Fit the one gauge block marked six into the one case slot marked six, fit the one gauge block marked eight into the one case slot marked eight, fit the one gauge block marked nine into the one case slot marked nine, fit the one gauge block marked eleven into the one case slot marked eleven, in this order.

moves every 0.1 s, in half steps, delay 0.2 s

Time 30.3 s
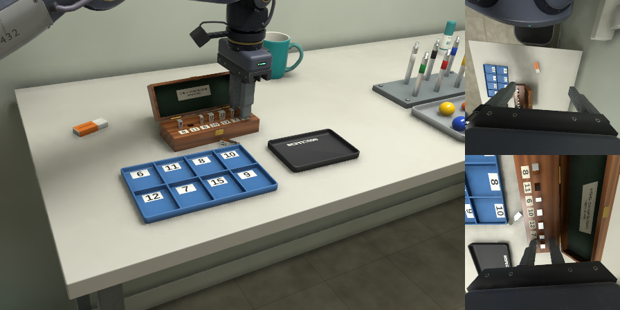C532 R509593440500600500449500586026e461518380 L431528435500600500454500589110e363469396

R496466498500504500500
R495470496500508500500
R495480487500522500500
R492492479500536500500e502478481
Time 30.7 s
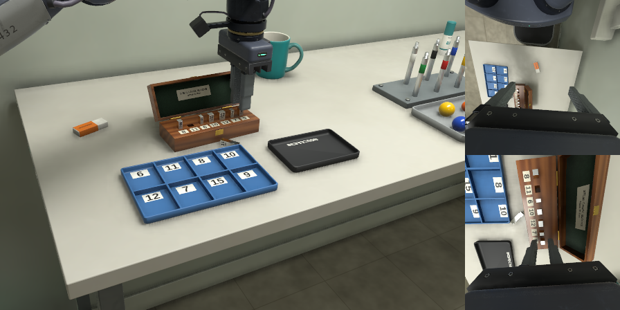C532 R509589440500600500450500587021e461516380 L431528435500600500454500589110e363469396

R491498472500550500500
R489498466500560500500
R487498466500564500500
R488498464500566500500
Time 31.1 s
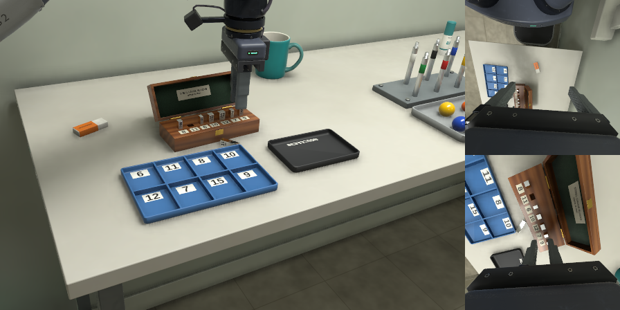C532 R507587436500600500478500598021e461511376 L431528435500600500454500589110e363469396

R488498464500566500500
R488498464500564500500
R489500466500560500500
R490500469500554500500
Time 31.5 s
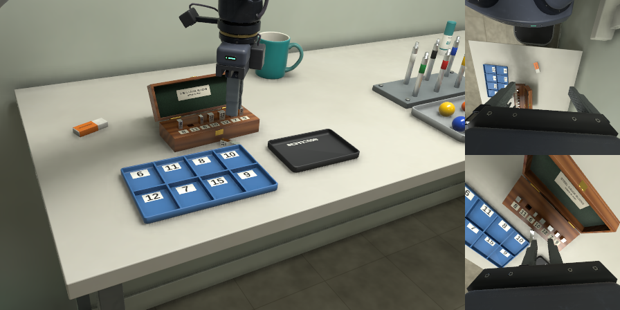C532 R505587428500600500526500597021e458503372 L431528435500600500454500589110e363469396

R493510477498542499500
R494522484500528500500
R496526494500512500500
R499522497
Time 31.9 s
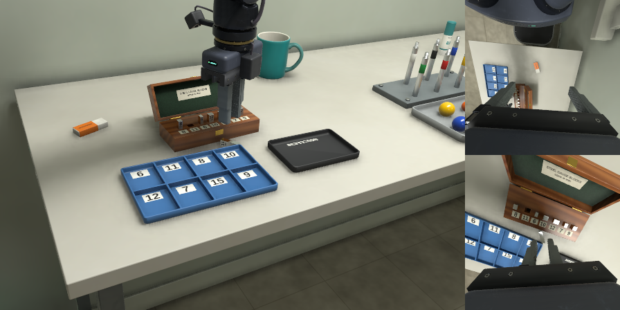C532 R504589423500600500558500581021e455498370 L431528435500600500454500589110e363469396

R498514499
hold
hold
hold
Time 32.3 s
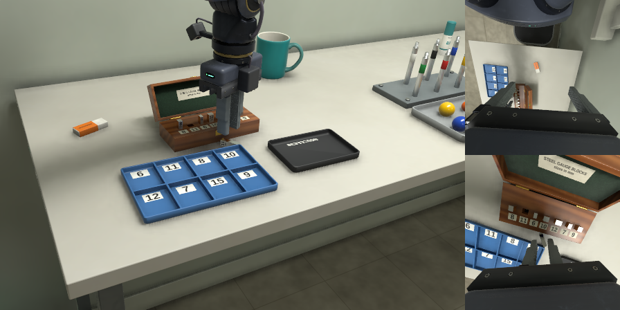C532 R503593422500600500561500579021e456499370 L431528435500600500454500589110e363469396

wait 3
R498504499
R498510499
R498516499
R498520499501502498500
R499520497
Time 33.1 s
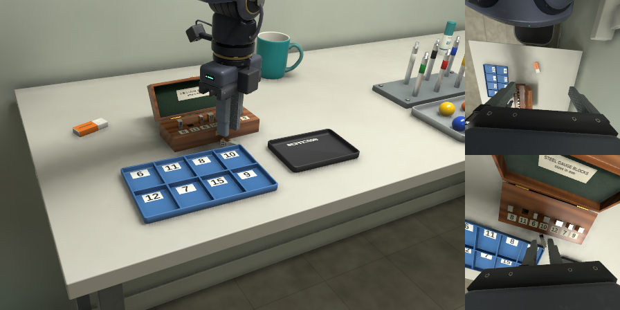C532 R503594422500600500561500580021e456500371 L431528435500600500454500589110e363469396

R498518499500500500500
R498514499
R498512499
R498506499
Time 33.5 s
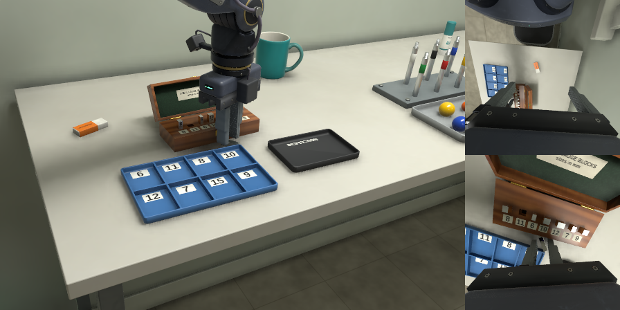C532 R503598422500600500561500579021e457501372 L431528435500600500454500589110e363469396

hold
R498500499
R498500499500500500479
hold
